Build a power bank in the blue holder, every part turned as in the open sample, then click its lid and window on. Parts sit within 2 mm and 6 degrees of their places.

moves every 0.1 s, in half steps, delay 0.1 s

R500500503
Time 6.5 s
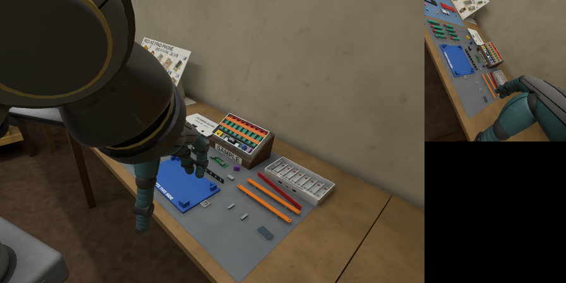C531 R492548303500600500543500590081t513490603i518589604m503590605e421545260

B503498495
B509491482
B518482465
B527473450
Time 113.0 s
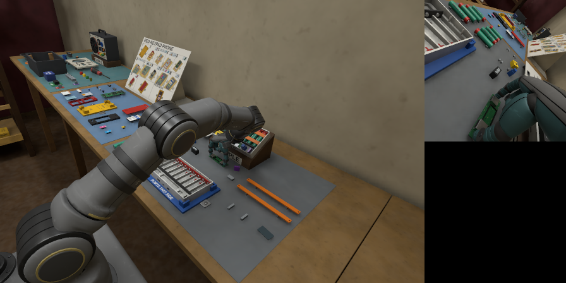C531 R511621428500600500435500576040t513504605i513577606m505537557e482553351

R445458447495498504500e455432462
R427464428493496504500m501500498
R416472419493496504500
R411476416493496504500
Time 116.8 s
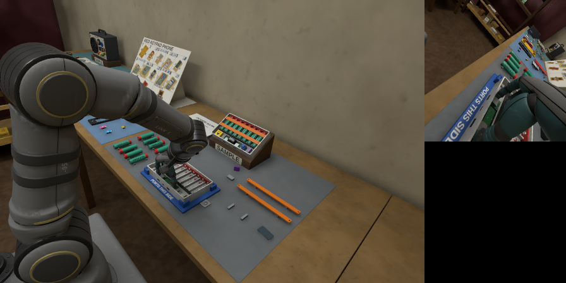C531 R473619393502600499431502572041t513504605i513577606m506538552e451527327

R500498500t500499500i500502500
R500492500t500499500
R500484500
R503478500i500499500
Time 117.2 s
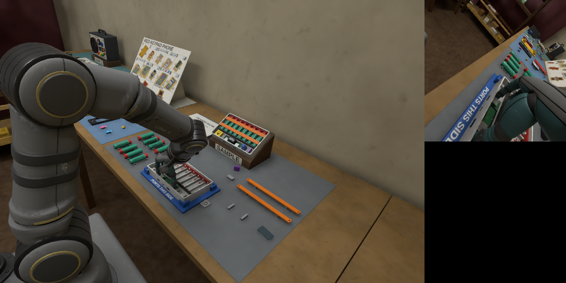C531 R473619393502600499431502572044t513502605i513579606m506538552e450527327

R503470500t500498500i500499500m500499504
R503466500t500497500i500501500m500498506
R502474499m500499507
Rt500498500m500500505
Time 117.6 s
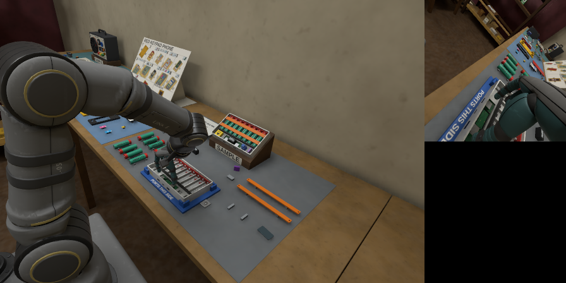C531 R473614393503600499431502573045t513500605i513579606m506536557e448527325

Rm500500504
hold
R501500502
R503498503t500502500i500499500
R507490515t500508500i500493500
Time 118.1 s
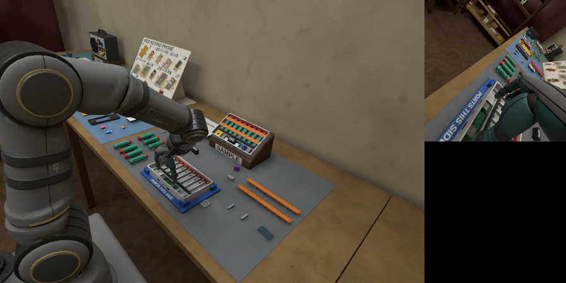C531 R473613393503600499431502573047t513499605i513580606m506536562e448527325

R514482532t500511500i500489500
R525478560501502502500t500511500i500490500
R535482585500504503500t500503500i500497500
R544488604500506503500t501520497i501481497m500500499
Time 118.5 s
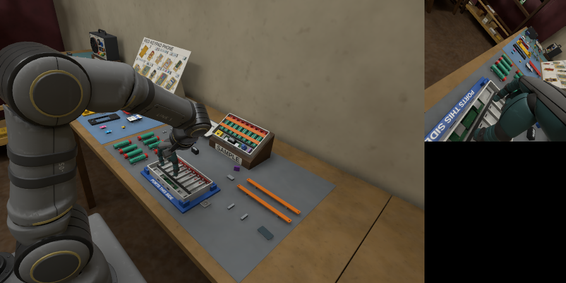C531 R476610400502600499432502573031t513509605i513569606m506536562e453528329

R547492615501506502500t500501500i500497500m500500501
R548496619503506500500t500499500i500498500
R549500621503506500500t500494501i500507501
R548506619501506502500t500498500i500503500
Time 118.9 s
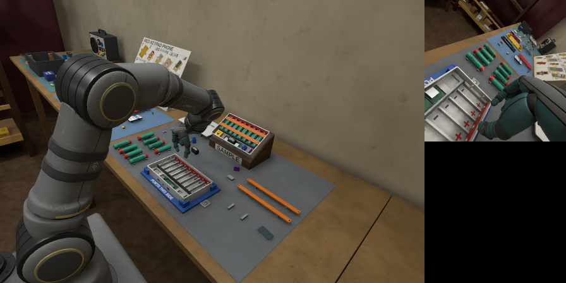C531 R483608417501600499434501575022t513515604i513563605m506536562e463533338

R544512612501506502500
R538518591
R528522568503504500500
R518516540
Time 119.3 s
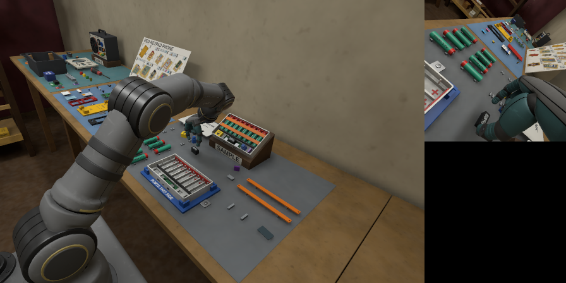C531 R491611438500600499436501577026t513513605i513565605m506536563e474549355

hold
hold
hold
R497510497
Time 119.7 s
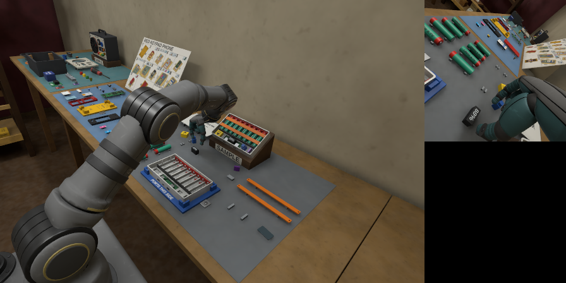C531 R493612442500600500437500578026t513513605i513565605m506536563e475551356

R493522495500502500500
R492532494
R495532494
R496528495
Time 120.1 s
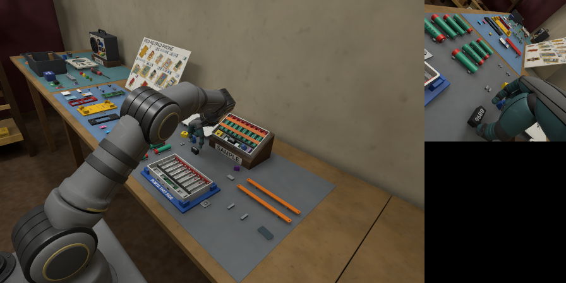C531 R491616441500600500438500578026t513513605i513565605m506536563e475550356

R497524497
R500518500
R502514499
hold
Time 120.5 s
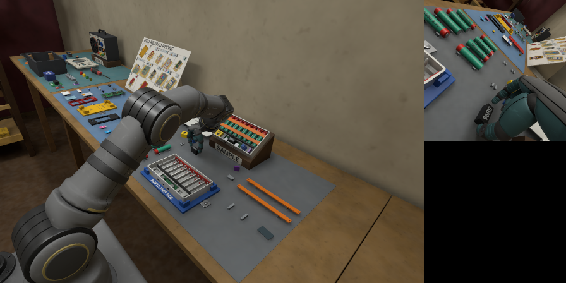C531 R491621441500600500438500578026t513513605i513565605m506536563e475551356

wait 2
Rt500504500i500497500
Rt500509500i500491500
Rt500503500i500498500
Rt500507499i500494499m500500498
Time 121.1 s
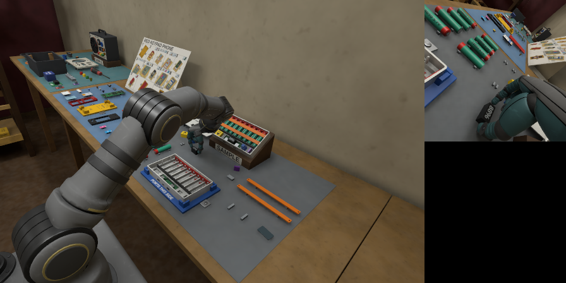C531 R491621441500600500438500578021t513516605i513562606m506536563e476551356

Rt500503500i500496500m499500500
Rt500504500i500495500
Rt500502500i500498500
Rt500506498i501494498m500500498
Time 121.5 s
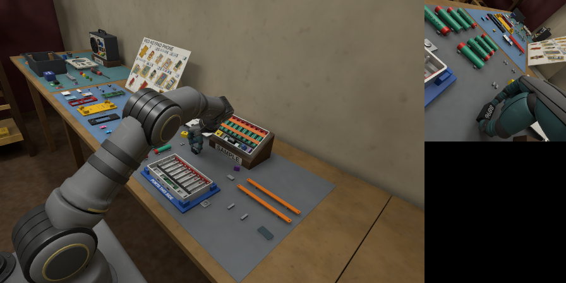C531 R491621441500600500438500578016t513519605i513559606m505536562e476551356

Rt500510497i501490497
Rm501500497
Rt501511498i501490498m500500497
R502494499
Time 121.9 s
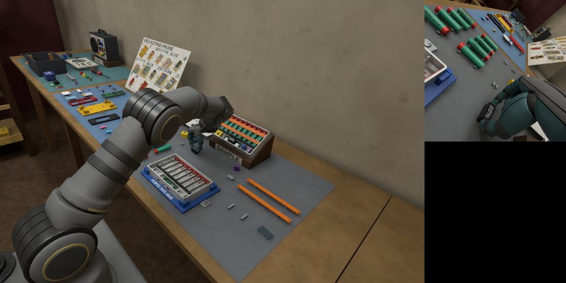C531 R491621441500600500438500578014t513520604i513558605m505536560e476551356

R500488497m500500497
R497472490t501510498
R492460475498500501500
R483454446494498502500i501489497m500500497
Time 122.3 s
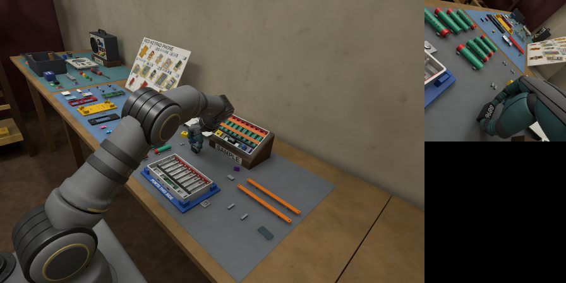C531 R491619440500600500438500578014t513521604i513558605m505536556e475549355

R474458420493496504500
R467466399490494503500
R462474390488494505500
R461480386487494506500m500501499
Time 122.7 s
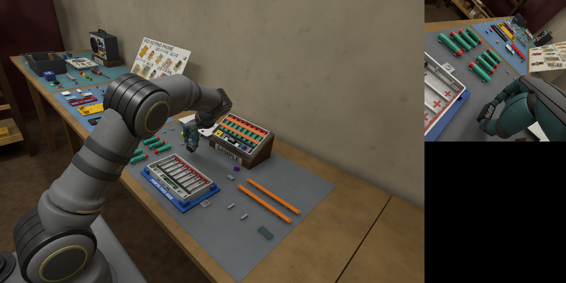C531 R487612429499600496436502577014t513520604i512558605m505536554e471541347

R460486384487494506500
R463492388487494506500
R465498393488494505500
R471508412490496506500
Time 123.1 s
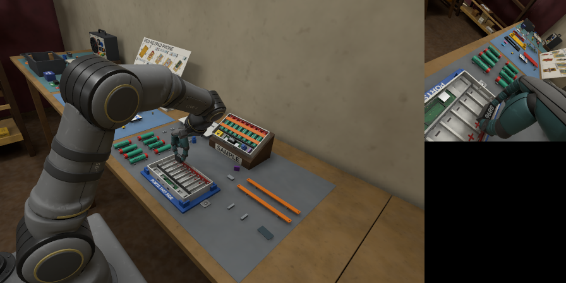C531 R480609408496599489433506574015t513520604i512558605m505537553e462532336

R479516434491496505500
R489514462
R496508483
hold
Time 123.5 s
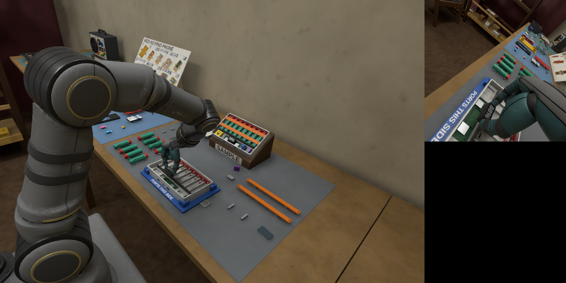C531 R475611396494599484432508573015t513520604i512558605m505537553e456529331

hold
hold
R502508499501500502500
R502518499501500504500
R500526497
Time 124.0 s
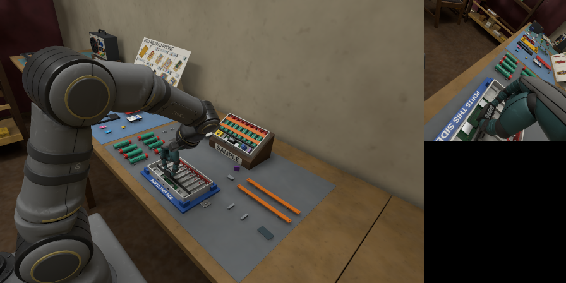C531 R475612395494598484431508572015t513520604i512558605m505537553e456529330

R497526497
R497520497
R499514498
R500508500
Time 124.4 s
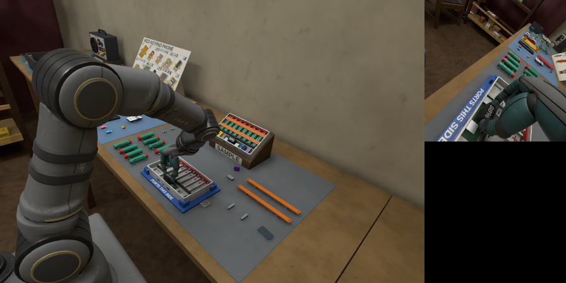C531 R475616394492598484431506572015t513520604i512558605m505537553e458530331

R500504503
R501500504
R501500504502500499500
R501500502510498497500
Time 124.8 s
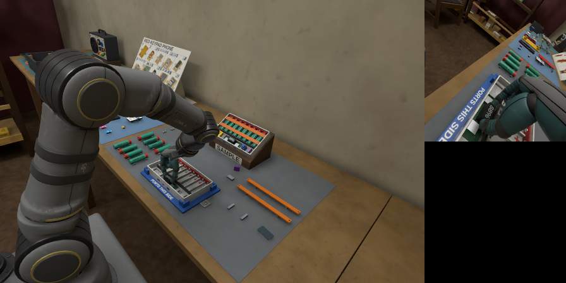C531 R474618395492598484431506572015t513520604i512558605m505537553e459530332

R499500496518498493500
R499502493525498492500
R498502491525500492500
R499502493518500493500
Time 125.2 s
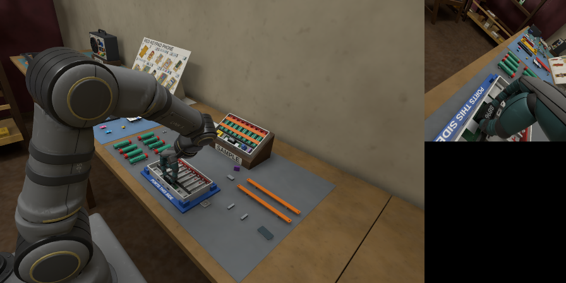C531 R474618395495600492431502572015t513520604i512558605m505537553e456529330

hold
hold
hold
Rt500508498i501493498
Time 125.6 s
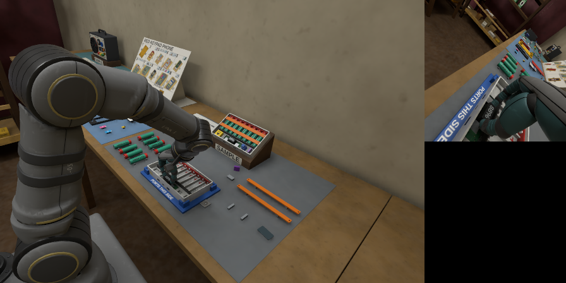C531 R474618394499600500431499572015t513520604i512558605m505537553e453528328

Rt500503500i501497500
Rt500499500i500501500
Rt500499500i500501500
Rt500498500i500502500
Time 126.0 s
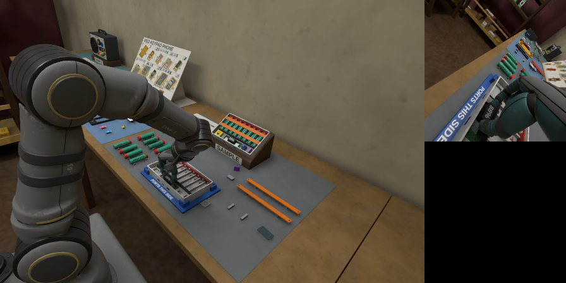C531 R474618394499600500431499572017t513519605i512560605m505537553e453528328

Rt500497500i500502500
hold
hold
hold
R501496502
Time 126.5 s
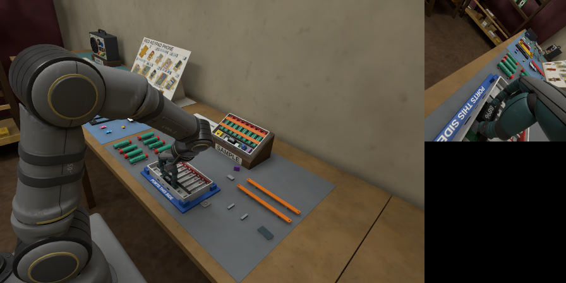C531 R474618394499600500431499572021t513516604i512562605m505537553e454528328

R501490502
R500484500m500500502
R502478499i500501500m500500505
R502470499
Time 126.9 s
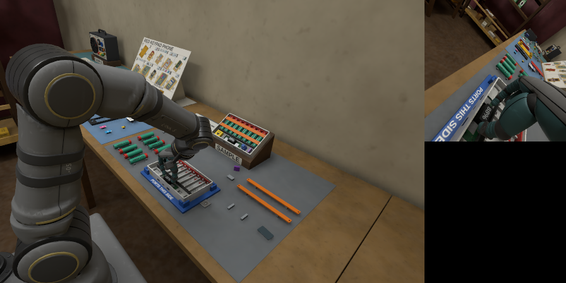C531 R474616394499600500431499572021t513516605i512562605m505537554e453528328

R502468499m500500505
R502474499m500500505
hold
hold
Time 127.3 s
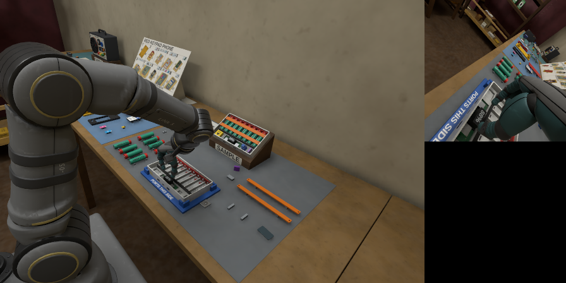C531 R474612394499600500431499572021t513516605i512563605m505537561e450527326

Rm500500501
hold
R504498502t500503500i500497500
R516492507500508500500t500505500i500495500
R534484513497518497500t500505500
R565482524495534497500t500505500i500495500
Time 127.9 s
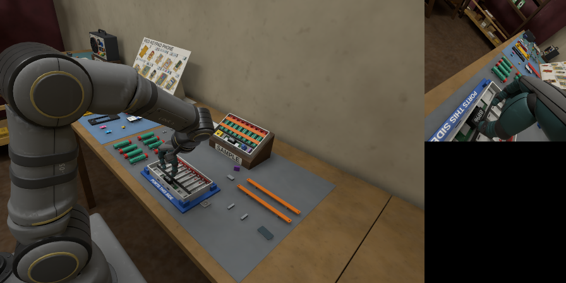C531 R476611395499600500432499574017t513519605i513560605m505537562e451527326

R589484535493548495500t500504500i500495500
R617490545495562497500t500504500
R632494551500570497500t501512497i502488497m500500499
R640500552506576500500t500501500i500499500m500500501
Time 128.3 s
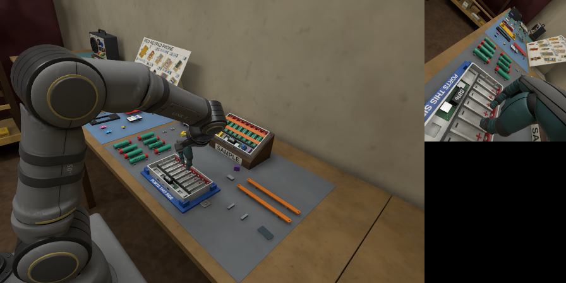C531 R489608400500600497452503588010t513523605i513555605m505537562e455528328

R642504550513576500500t500507498i501492498m500500499
R635510548518574500500t499496501i499504501m500500501
R625514543521566498500
R599520534521554498500
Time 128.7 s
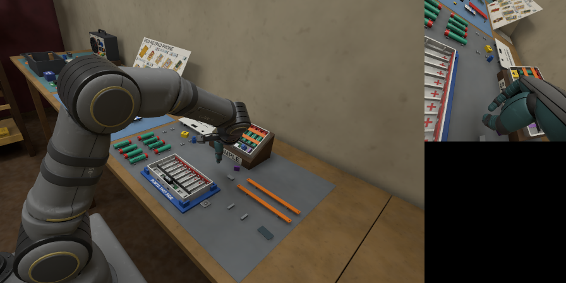C531 R513609409499600502496498600001t513529603i514548604m505537562e465533333

R573522525517540496500
R541518515512524495500
hold
hold
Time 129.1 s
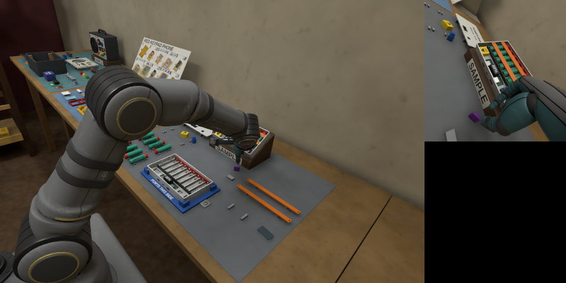C531 R528612415503599513523487596007t512525604i513553605m505537563e471536335

hold
hold
R497510503
R494522505
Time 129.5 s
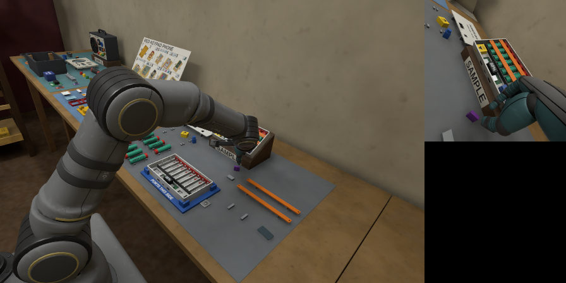C531 R528613415504599513524486596007t512525604i513553605m505537563e471536335

R492532506
R494532508
R497530505
R500526506
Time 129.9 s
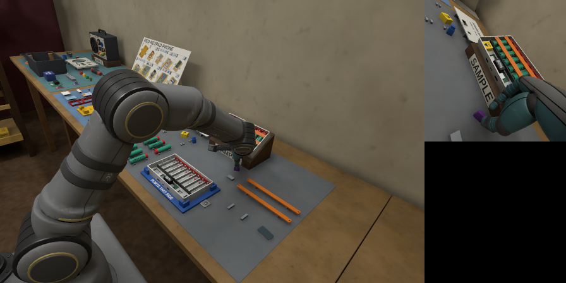C531 R527618416503599513524486596007t512525604i513553605m505537563e473537336

R500518503
R501514502
hold
hold
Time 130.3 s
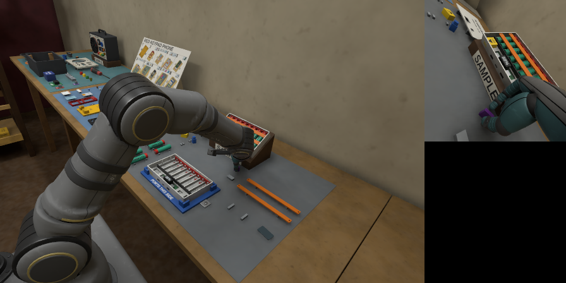C531 R527621417503599513524486596007t512525604i513553605m505537563e475539336

hold
Rt500503500i500499500
Rt500505500i500497500
hold
Rt500504500i500496500
Rt500504500i500496500
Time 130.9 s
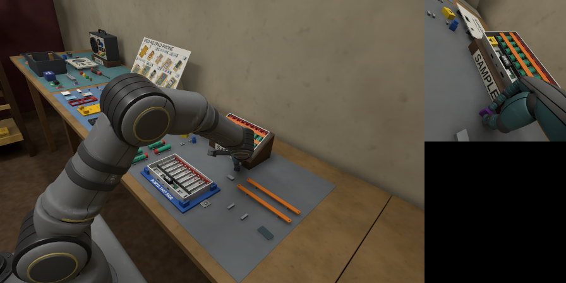C531 R527621417503599513524486596002t512529604i513550605m505537563e475539336

Rt500504500
Rt500504500i500496500
Rt500502499i500498499
Rt501505498i501494498m500500498
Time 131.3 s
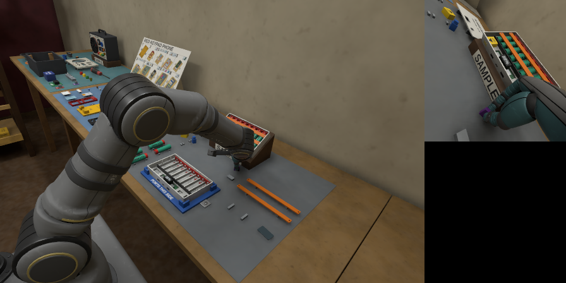C531 R527621417503599513524486596000t512532605i513548606m505537563e475539336

Rt501507497i501493497m500500497
hold
Rt501507498i501493498m500500497
hold
Rm500500497
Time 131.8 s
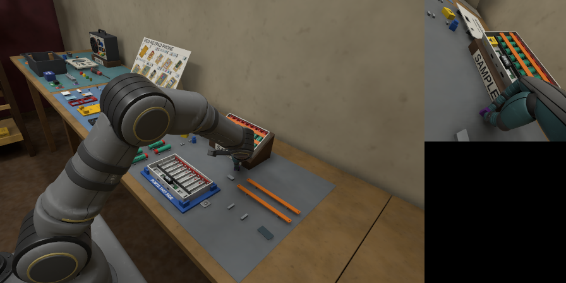C531 R527621417503599513524486596000t513532604i514547605m505537560e475539336

R500498500
R500494500
R500486500m500500498
R499468498500498500500
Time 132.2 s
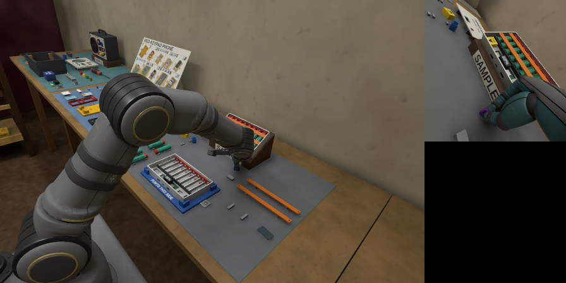C531 R527621417503599513524486596000t513532604i514547605m505537557e475539336

R494452492498494501500
R472450474491478505500m500500498
R450458453482462507500
R424470428478444508500
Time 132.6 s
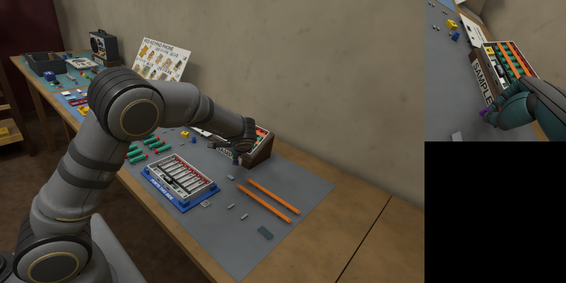C531 R524614414501599511517489598000t513532604i514547605m506537555e471536335

R407476411475430508500m500501498
R394482399480420507500
R390488394482418507500
R392496397491422508500
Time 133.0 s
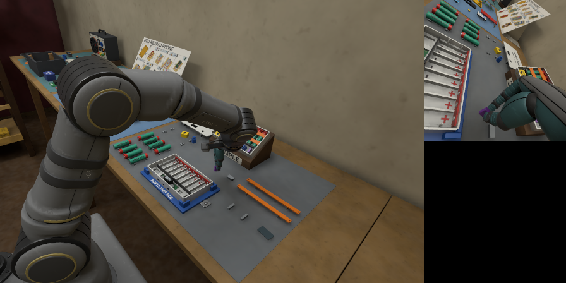C531 R505609396497600496470503595000t513532604i514547605m506538553e462531329

R400502406495428510500
R420512424501440510500
R442518444501456510500
R467516467501474507500
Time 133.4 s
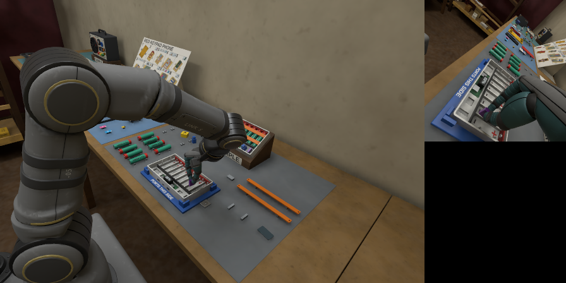C531 R490611382494600493437502577000t513532604i514547605m506538553e456528326

R486508486
hold
hold
hold
hold
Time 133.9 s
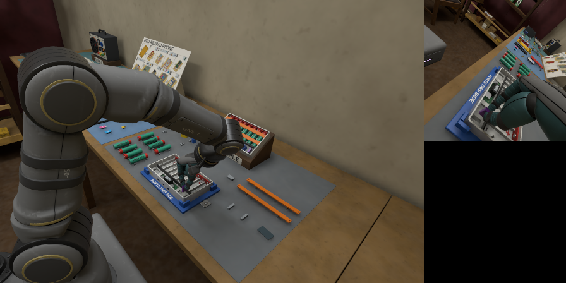C531 R488612380493599492433501574000t513532604i514547605m506538553e456528326

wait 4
R501500502496502495500
R501502502495502491500
R500510500495502491500
R499518498
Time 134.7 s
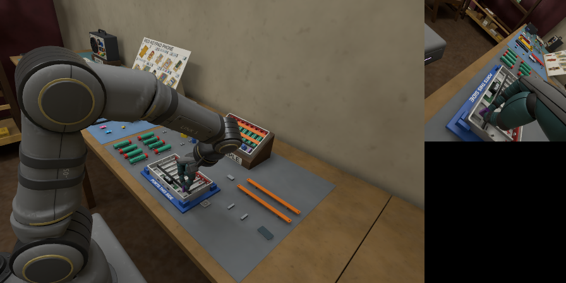C531 R488612380496599490433505574000t513532604i514547605m506538553e455528326

R497524497
R497524497
R497520497
R499514498
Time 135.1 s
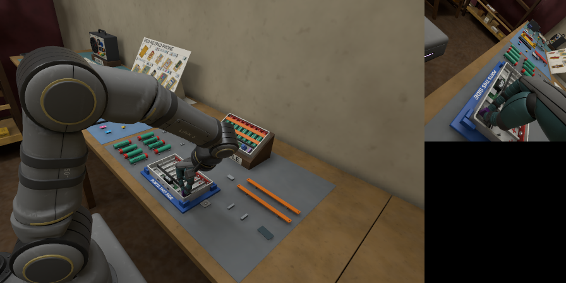C531 R488616379497599490434506575000t513532604i514547605m506538553e456528326

R501508502
R501502504
R501500504
hold
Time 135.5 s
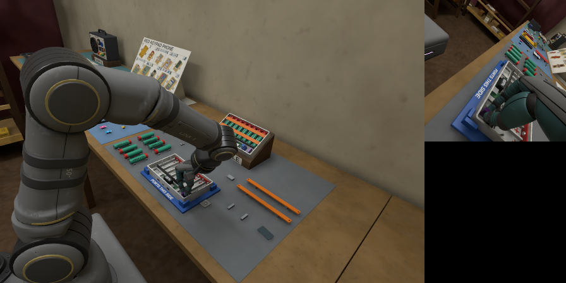C531 R488618380497599490434506575000t513532604i514547605m506538553e457528326

R500500500502500496500
R499502498506498492500
R497504497511498488500
R499504496511498488500
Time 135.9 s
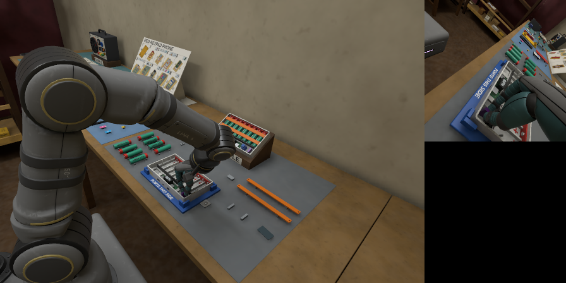C531 R488618380500600492434506575000t513532604i514547605m506538553e455528326

R499504496508498491500
hold
hold
hold
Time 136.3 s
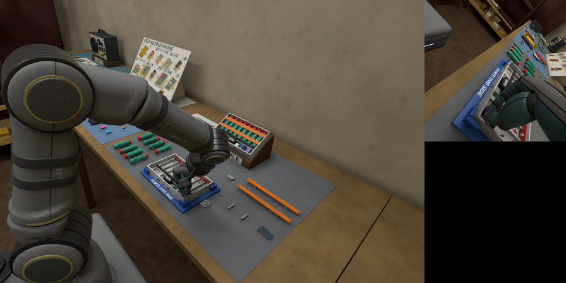C531 R487619379505600496433506574000t513532604i514547605m506538553e452527325

Rt500505498i501495498
Rt500502499i500498499
Rt500499500i500501500
Rt500499500i500501500
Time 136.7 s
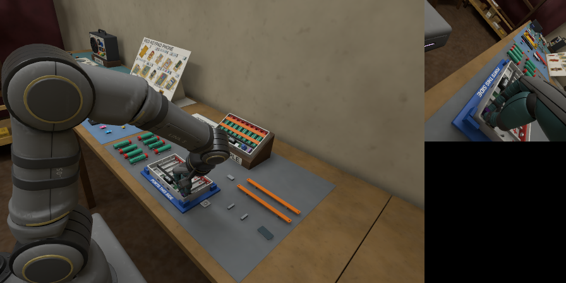C531 R487619379505600496433506574000t513532604i513547605m506538553e452527325

Rt500498500i500502500
Rt500497500i500502500
hold
hold
Rt500497500
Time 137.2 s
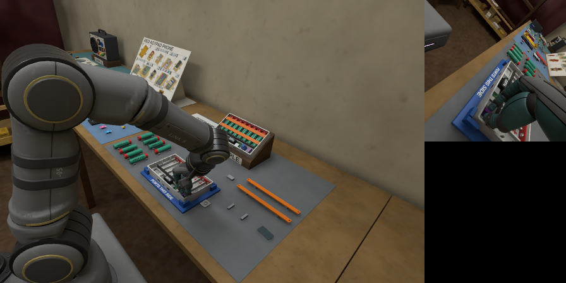C531 R487619379505600496433506574001t513530604i513550605m506538553e452527325

R502496499
R502492499
R502484499t501497501
R500478500
R501470502
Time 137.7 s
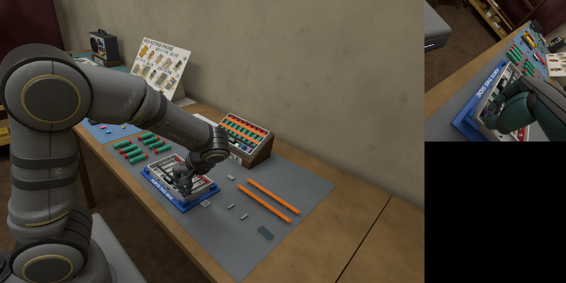C531 R487617379506600496433506574003t513529604i513550605m506538552e452527324

R501468502t500500501m500500502
R502476499m500498504
R502486499t499501500m500497505
Rm500499504
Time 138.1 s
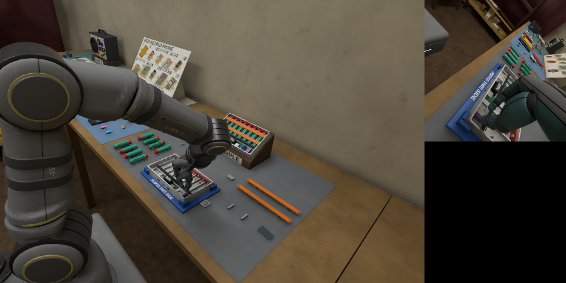C531 R487612379506600496433507574004t513527605i513550605m506538554e449527324

Ri500501500
Rm500500502
Rm500500502 B500501500
B500507500
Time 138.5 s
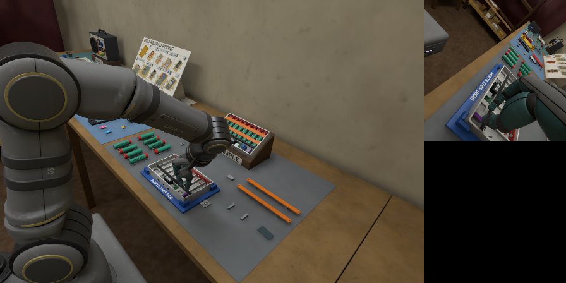C531 R487612379506600496433506574003t513528605i513551605m506536559e449527323

Rm500500502 B500519500
B500534500
Rm500500502 B500546500
B500555500
